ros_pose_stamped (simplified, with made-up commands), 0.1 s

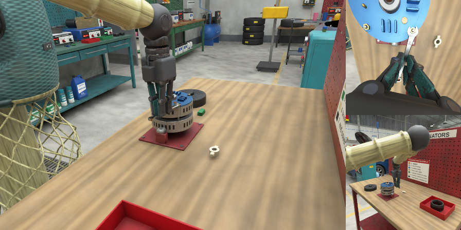R 703 -326 150, 2 -1 -100, 83 -56 2, 11. Camera 802 -954 424, -10 90 -42, 100 9 -4
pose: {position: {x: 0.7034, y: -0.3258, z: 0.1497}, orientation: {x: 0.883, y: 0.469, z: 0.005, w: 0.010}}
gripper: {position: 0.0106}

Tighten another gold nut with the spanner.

pose: {position: {x: 0.6964, y: -0.3214, z: 0.1501}, orientation: {x: 0.906, y: 0.422, z: -0.003, w: 0.004}}
gripper: {position: 0.0004}
